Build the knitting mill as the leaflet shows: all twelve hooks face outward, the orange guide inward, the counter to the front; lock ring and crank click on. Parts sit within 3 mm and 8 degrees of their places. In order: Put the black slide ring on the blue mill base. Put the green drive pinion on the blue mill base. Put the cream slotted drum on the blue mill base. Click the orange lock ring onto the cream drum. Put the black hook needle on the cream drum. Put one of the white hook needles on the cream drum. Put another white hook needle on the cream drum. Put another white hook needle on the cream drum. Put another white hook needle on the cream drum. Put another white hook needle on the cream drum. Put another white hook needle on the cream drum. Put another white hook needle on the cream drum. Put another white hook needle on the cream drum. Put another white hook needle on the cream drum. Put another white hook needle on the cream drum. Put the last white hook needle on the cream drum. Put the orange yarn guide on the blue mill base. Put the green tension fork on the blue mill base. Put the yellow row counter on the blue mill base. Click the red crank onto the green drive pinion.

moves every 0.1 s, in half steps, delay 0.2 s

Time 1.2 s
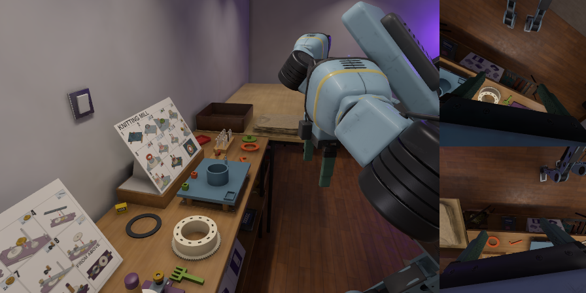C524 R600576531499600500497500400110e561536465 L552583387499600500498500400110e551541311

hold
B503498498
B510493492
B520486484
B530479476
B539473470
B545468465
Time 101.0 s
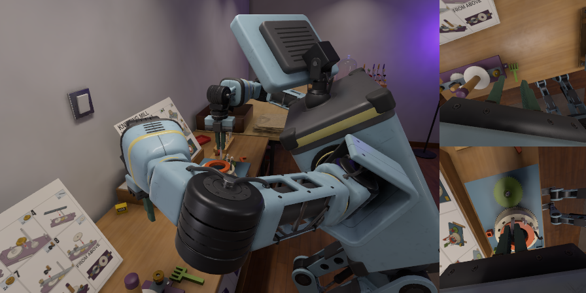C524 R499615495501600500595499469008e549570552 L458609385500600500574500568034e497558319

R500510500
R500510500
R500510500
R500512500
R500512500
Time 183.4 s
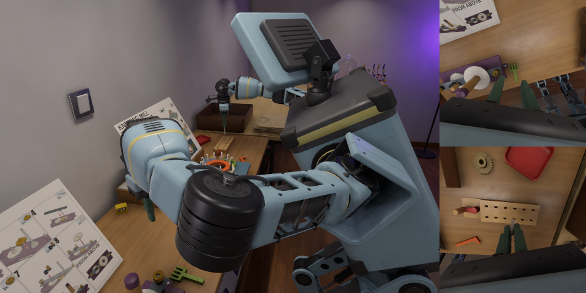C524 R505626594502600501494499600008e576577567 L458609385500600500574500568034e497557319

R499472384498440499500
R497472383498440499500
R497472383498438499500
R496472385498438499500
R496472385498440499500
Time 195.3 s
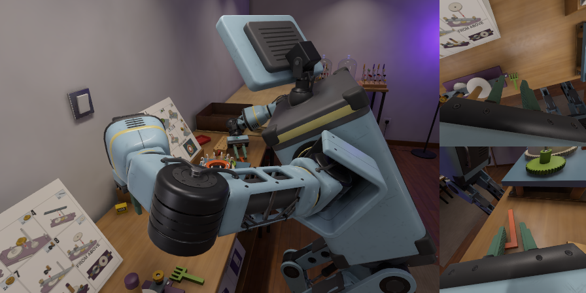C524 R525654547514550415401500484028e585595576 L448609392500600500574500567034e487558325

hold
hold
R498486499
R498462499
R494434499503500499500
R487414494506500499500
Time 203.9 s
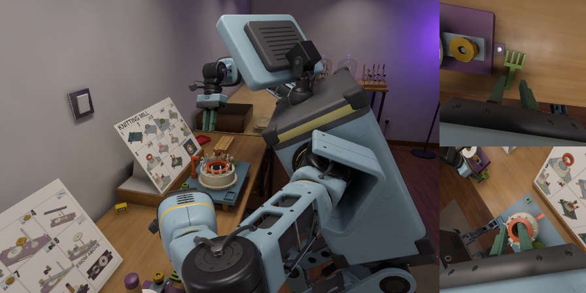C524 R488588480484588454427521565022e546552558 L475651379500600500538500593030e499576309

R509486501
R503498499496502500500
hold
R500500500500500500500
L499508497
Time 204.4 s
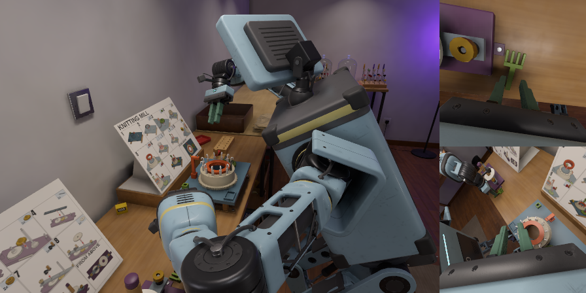C524 R492583480479577439431532564022e556558566 L475651379500600500538500593030e499576309

L498522492
L499530490
L499528494
L498520499
hold
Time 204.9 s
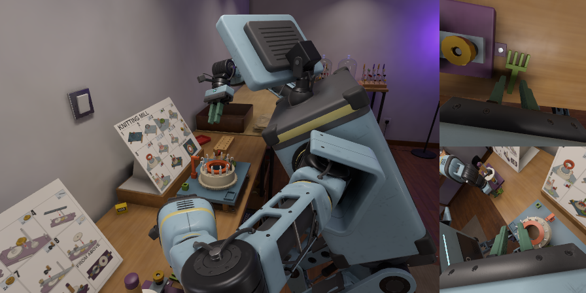C524 R492582480480577439430532564022e556559566 L475656378500600500538500593030e499577308

L500502500
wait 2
R500500500500500500540 L500500500500500500494
R500500500500500500540
R500500500500500500537 L500500500500500500494
L500500500498500499494
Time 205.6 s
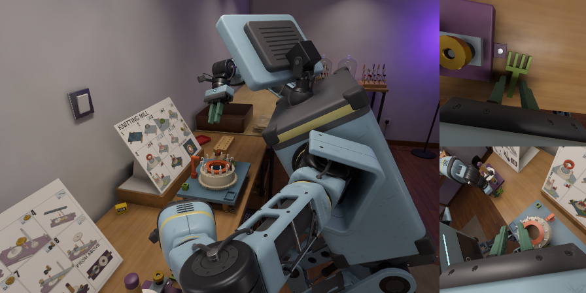C524 R492582480480577439430532564029e556558566 L475658378500600500538500593027e499578309

L500500500498500499494
L500500500500500500494
L500500500500500500494
L500500500500500500496
hold
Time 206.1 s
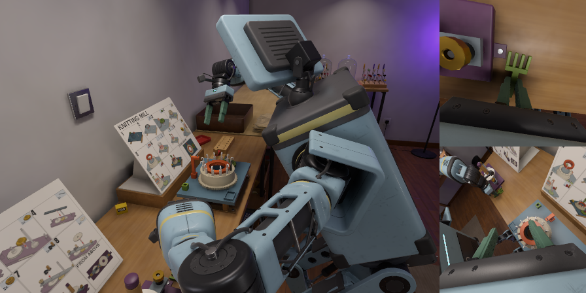C524 R492582480480577439430532564066e556558566 L475658378500600499538500593012e498578309

L500500500500500500496
L501488506501504498500
L504468517505510496500
L506454539511524490500
L509450565515540483500
L510448586520552479500
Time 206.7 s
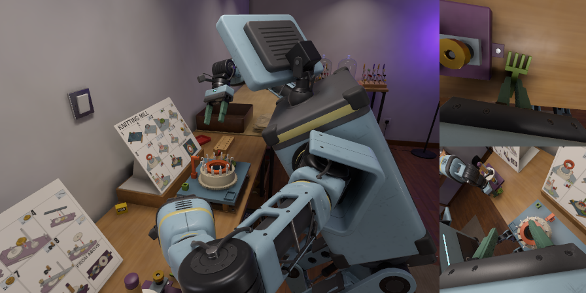C524 R492582480480577439430532564066e556558566 L475655379501600501541499591011e498577309

L511448596527558479500
L513448600534560479500e455482554
L515448601538558481500e456486555
L512446602538556484500e457494558
L512448602542556486500e459504559
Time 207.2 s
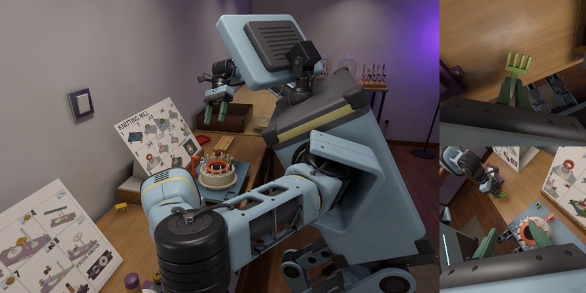C524 R492582480480577439430532564066e556558566 L478641402523596516575472559011e487572321

L513448600545554488500
L513446600549552490500
R498510492 L513444600552550492500
R492528479 L510444601555548494500
R490542468500498500500e478502491 L511446596554544496500e473528566
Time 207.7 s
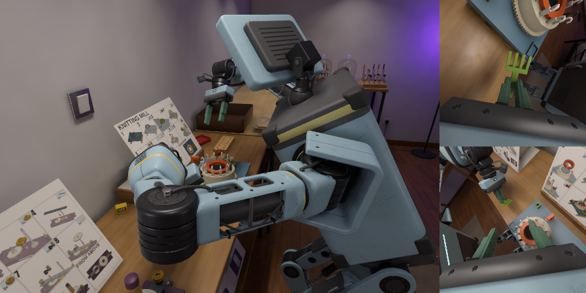C524 R492582480480577439430532564066e556558566 L482626429547582533587450500011e476573337

R489544465 L511450589553538498500e479528564
R493532474 L509456576548530499500e485528554
R498516487499500502500 L507466561538522500500
R499502497 L505478538526512500500
L502492515
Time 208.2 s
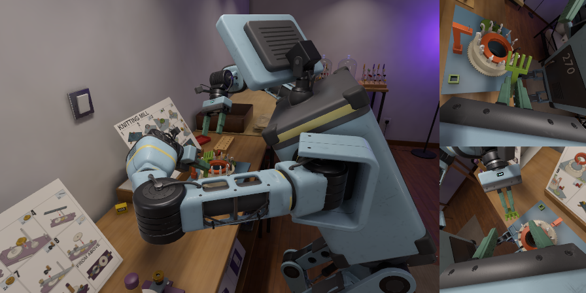C524 R490592473480577439430532564066e551559564 L485613454565561545574461445011e470581355

hold
L500500500500500500500
L500500500
R498510496501500498500
R495526485503500495500
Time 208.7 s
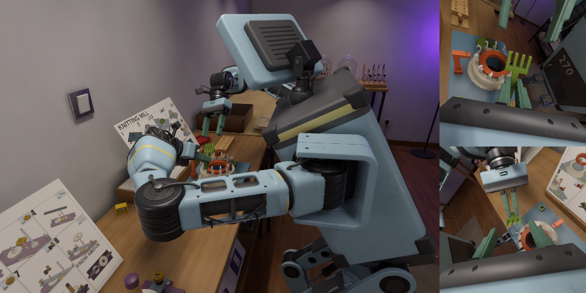C524 R490592473479577439430532564066e551560564 L485610459568555548571468437011e469583359

R493540477504500493500
R492544471
R492540471
R493534474
R496524481
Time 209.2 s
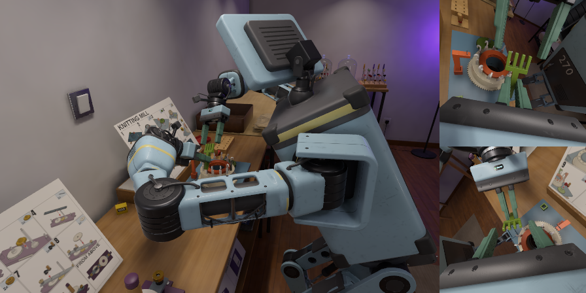C524 R488599468482578441431533564066e546561561 L485610459568555548571468437011e469583359

hold
hold
hold
hold
R500500500498502499460
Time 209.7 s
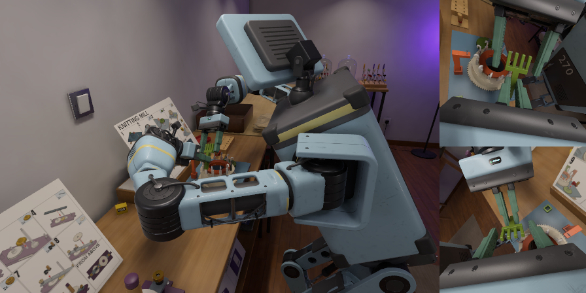C524 R487604464482578441431533564066e542562559 L486610459568555548571468437011e469583359

R500500500498502499460
R500500500500500500460
R500500500500500500460
R500500500500500500490
R500500500500500500490
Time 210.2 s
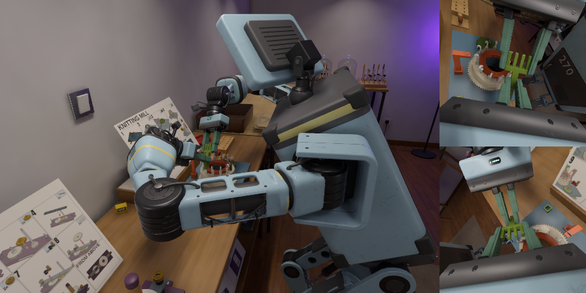C524 R487604464482578440432533565042e542562559 L485610459568555548571468437011e469583359

R499500502502500501490
hold
hold
hold
R500500500500500500500
hold
hold
L500500500500502500519
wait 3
L497498498
L493494496
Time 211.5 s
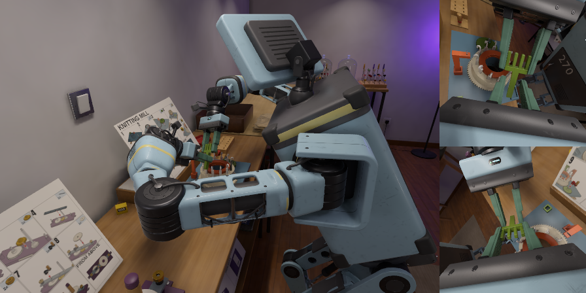C524 R487604464482578441431533565042e542562559 L485610459568555548570468437030e469584359

L489490491
L484488488
R494500501503504495500 L481486488
R485496502508514486500 L480484487
R473502502515526476500 L483482478497500505500
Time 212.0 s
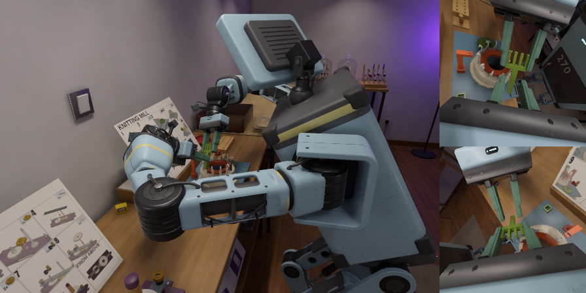C524 R487604464482578441432533565042e542562559 L483607457568555548570468437030e469583358

R463514503522538469500 L488480462493500512500
R456524503526546466500e455452436 L492484441489502521500
R455530505528550466500 L492498415484504530500
R452534505531554470500 L491508398481506535500e527458427
R452536505533556473500 L489512389478506538500e532458426
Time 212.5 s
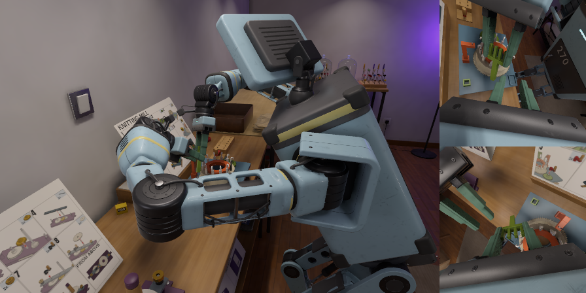C524 R478608466488591460465533588042e534554549 L479603447562566543573472438030e470578352

R454532506533554478500 L486512386477508540500
R456526506532552482500 L485510384476508542500
R464528506527544486500 L485514384475508541500
R472520504521534492500 L484510386474508538500
R483512504514522497500 L484510389475508536500e547492440
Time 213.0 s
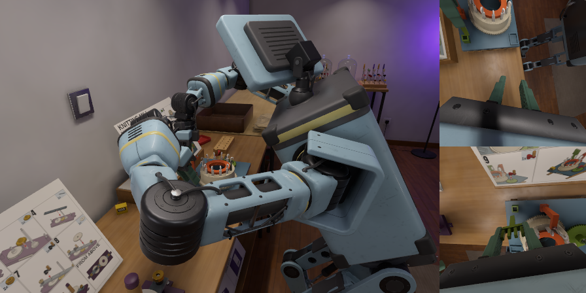C524 R466616467498600493519508598042e522547527 L475606416534591525577488438030e479569332

R494504501506510499500 L487508396476508535500e548492445
L489506411478506531500
R500502500 L491504431482504524500
L493502455489504514500
L497502479494502506500
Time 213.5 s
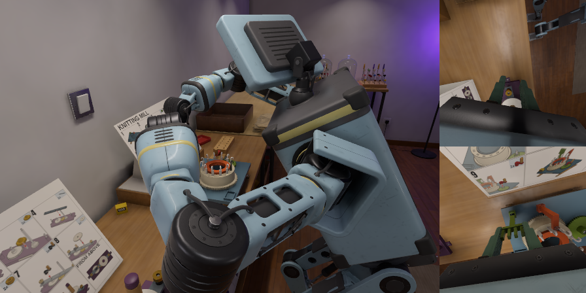C524 R463618468501600501532499595042e518548518 L472608389504600503575499434030e492568316

hold
hold
hold
R503504499
R503508499
